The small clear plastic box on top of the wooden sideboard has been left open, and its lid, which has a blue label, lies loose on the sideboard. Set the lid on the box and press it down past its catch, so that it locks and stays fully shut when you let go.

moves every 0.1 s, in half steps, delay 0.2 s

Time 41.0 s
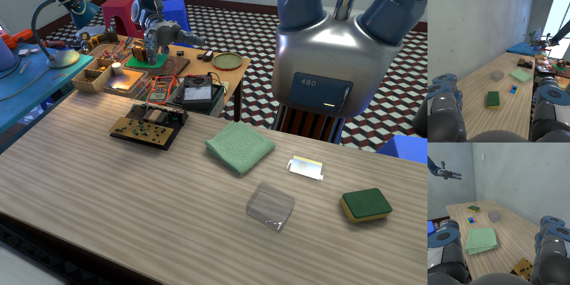C549 R470585410551508415414497448114t500428616i515570617m485570617e484518474 L634581332401508491490489599115t500572616i515429617m485429617e681516384

hold
R508506490504504501500t500505500i500494500m500494500
R523514476509508502500t500511500i500488500m500488500
R542524460515514501500t500511500
R558534448521520501500t500510499i500490499m500490499
R569538443523522503500t500510499i500490499m500490499
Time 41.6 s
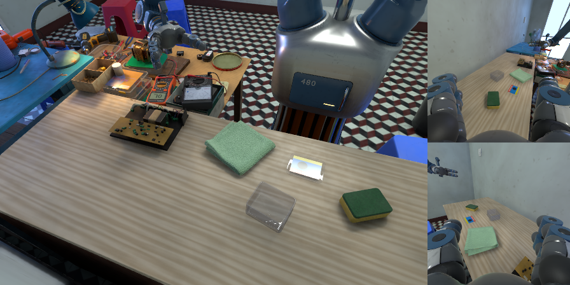C549 R475588405546514412411499454101t500437617i515561618m485561618e485515473 L634581332401508491490489599115t500572616i515429617m485429617e681516384

R573538442526524504500t500502500i500498500m500498500
R573538444526524504500t500512501i500491501m500491501
R574538446525522502500t500503500i500497500m500497500
R576536446525522502500t500507500i500494500m500494500
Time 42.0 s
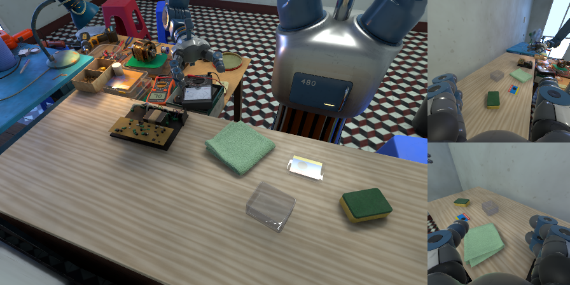C549 R490597392529531410404504471087t500444616i515554618m485554618e490509468 L634581332401508491490489599115t500572616i515429617m485429617e681516384

R578536447525524502500t500514498i500487499m500487499
R579536449525524502500t500499500i500501500m500501500
R579536451528524504500t500496500
R565530462523520503500i500506500m500506500
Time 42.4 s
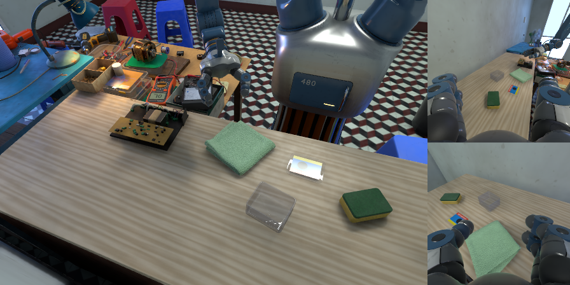C549 R510606378511551415401507491070t500454616i515546618m485546618e493508457 L634581332401508491490489599115t500572616i515429617m485429617e681516384

R544520477515514503500
R527512485509510502500 L500498502
R524510486508508500500
R527510485508508500500e533494457
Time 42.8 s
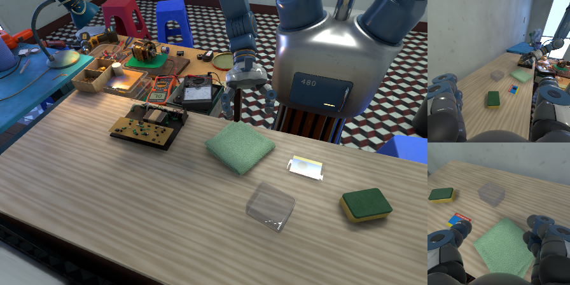C549 R519611374503559420400506500080t500448616i515550618m485550618e500507442 L634581332401508491490489599115t500572616i515429617m485429617e681516384

R530512487509508502500e567482435
R530514489509508502500e606472418
R530510487508508500500e634472416
R529508485508510500500e651480424
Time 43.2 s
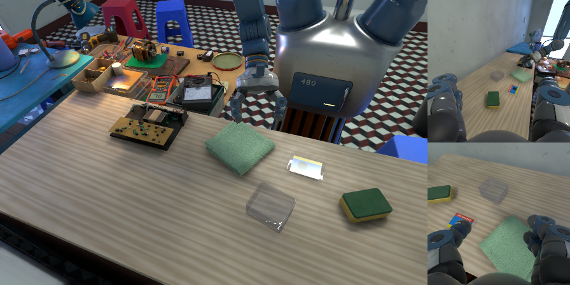C549 R525614371498565424400505506081t500447616i515551618m485551618e514504429 L634581332401508491490489599115t500572616i515429617m485429617e681516384

R530508487509510502500e657492435
R530508487507508503500e657504449
R532508486507508503500e650516465
R545518483511512502500e679532475
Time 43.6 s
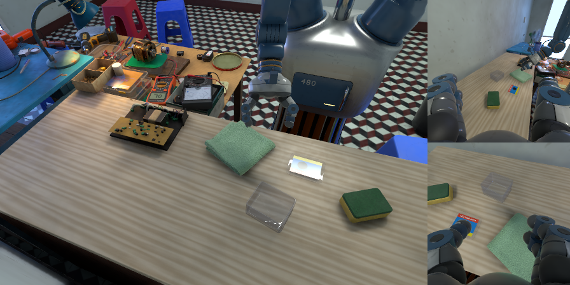C549 R532616368494569428401504513081t500447616i515551618m485551618e546502415 L634581332401508491490489599115t500572616i515429617m485429617e681515384

R564526477515516503500e705550492
R578532472519518504500e690558514
R580544471523522503500e643556522
R570554476523522503500e596554517
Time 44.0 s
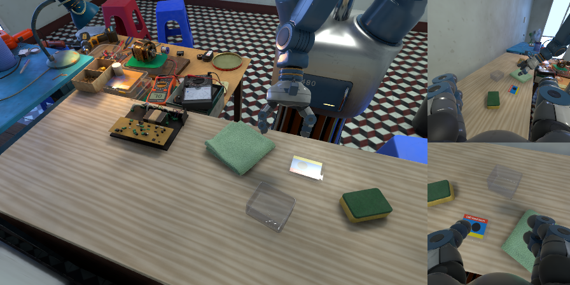C549 R545621363486576437403501523081t500447616i515551618m485551618e586511413 L635581332401508491490489599115t500572616i515429617m485429617e681516384

R559560480521520503500e558552503
R545558483517516502500e533546492
R530546487513512501500e516538488
R515530492506506501500e506524490
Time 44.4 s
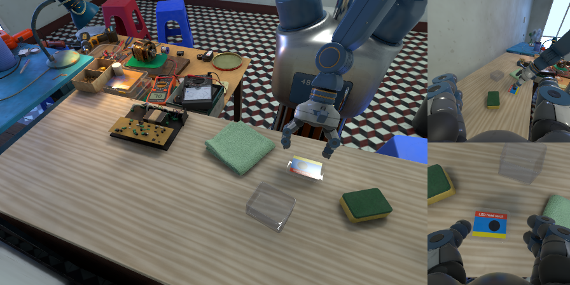C549 R558633358475585453407494537081t500447616i515551618m485551618e601523414 L634581332401508491490489599115t500572616i515429617m485429617e681515384

R506514499502502501500
hold
hold
hold
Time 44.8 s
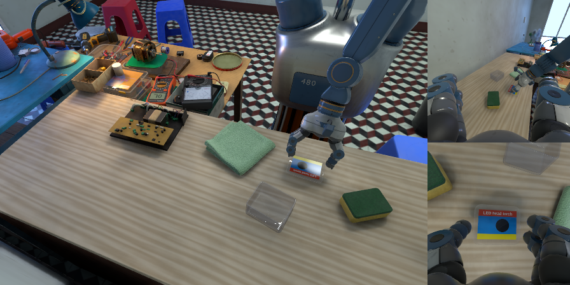C549 R560638357473586456409492540081t500447616i515551618m485551618e602526413 L634581332401508491490489599115t500572616i515429617m485429617e681516384

R498508499
R496516499
R496522501
R496522501500500498500e507524494
R498520500e507522496
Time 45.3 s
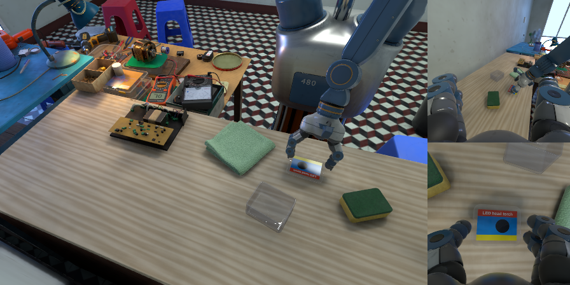C549 R559640357473586456409492540081t500447616i515551618m485551618e602529412 L634581332401508491490489599115t500572616i515429617m485429617e681516384

R500514500e508518498
R500510500e508516500
R500508500e508514500
Re504508499
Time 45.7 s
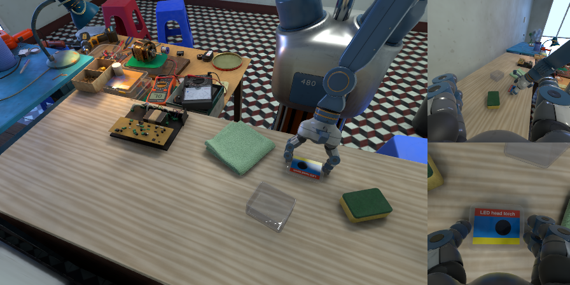C549 R559644357474586456409493540081t500447616i515551618m485551618e604533411 L634581332401508491490489599115t500572616i515429617m485429617e681516384

hold
hold
Rt500502500i500498500m500497500
Rt500507500i500492500m500492500
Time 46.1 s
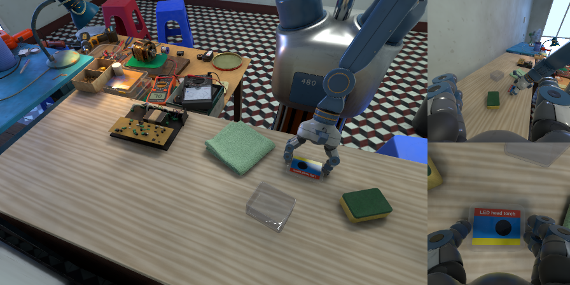C549 R559644357474586456409493540081t500447616i515551618m485551617e604534411 L634581332401508491490489599115t500572616i515429617m485429617e681516384

Rt500511500i500488500m500488500
Rt500511500i500488500m499488500
Rt500511500i500488500m499488500
Rt500504500i500488500m498501500
Rt500501500i500498500m498499500
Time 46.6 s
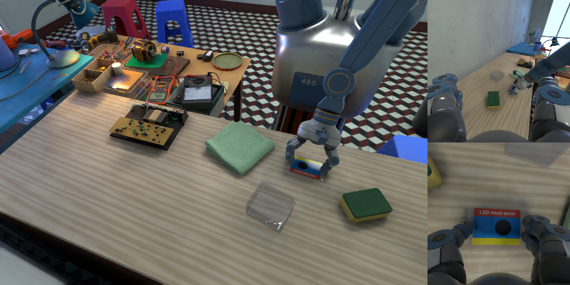C549 R559644357474586456409493540068t500453616i515541618m486546618e604534411 L634581332401508491490489599115t500572616i515429617m485429617e681516384

Rt500503499i500501499m498496499
Rt500506499i500501499m499494499
Rt500508499i500499499m499493500
hold
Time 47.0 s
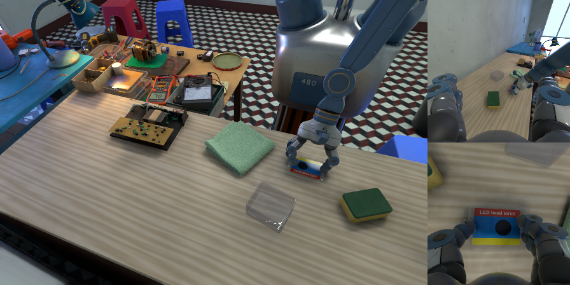C549 R559644356474586456408493540065t500453616i515536617m486547617e604534411 L634581332401508491490489599115t500572616i515429617m485429617e681516384

hold
R500494500
R498482499e497484505
R491466490500502498500e489472505
R484452483500506498500e476458502
